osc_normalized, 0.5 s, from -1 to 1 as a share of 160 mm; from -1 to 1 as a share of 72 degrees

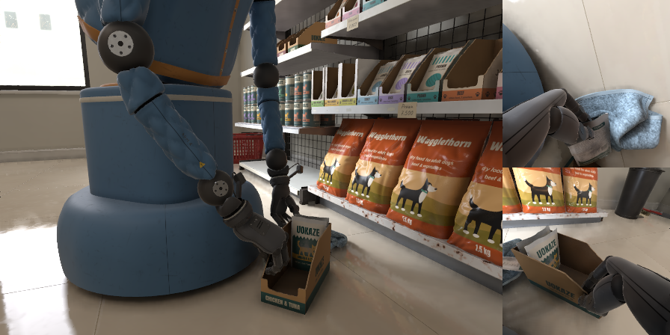R 369 -89 81, -13 42 -90, 99 2 -14, 0, tips 17 39 124, 24 53 125, 6 54 123, -13 53 121. L 347 192 60, 75 -37 -55, 57 -8 82, 0, tips 16 -39 125, 24 -54 126, 6 -53 125, -13 -48 121. Camera 615 -695 407, -43 89 -17, 90 43 -1

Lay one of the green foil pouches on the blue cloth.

[0.000, 0.000, 0.000, 0.000, 0.000, 0.000, 1.00, 0.000, 0.000, 0.000, 0.000, 0.000, 0.000, 0.000, 0.000, 0.000, 0.000, 0.000, 0.000, -0.042, 0.081, -0.035, -0.002, -0.007, 0.005, 1.00, 0.000, 0.000, 0.000, 0.000, 0.000, 0.000, 0.000, 0.000, 0.000, 0.000, 0.000, 0.000]
